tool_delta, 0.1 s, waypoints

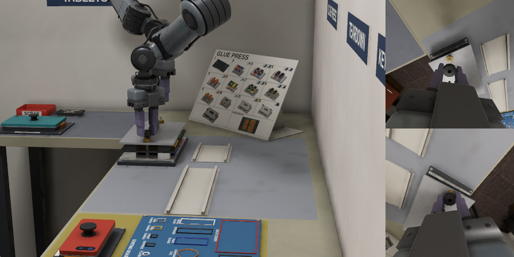R -134 459 1757, 0 100 0, -83 0 -55, 30. L -107 409 1972, 0 100 0, 73 0 -68, 30. Base. Camera 556, 0 25 97, 100 1 0

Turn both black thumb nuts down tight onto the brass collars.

R500500499500500500470 L500500500500500501470 B500500500
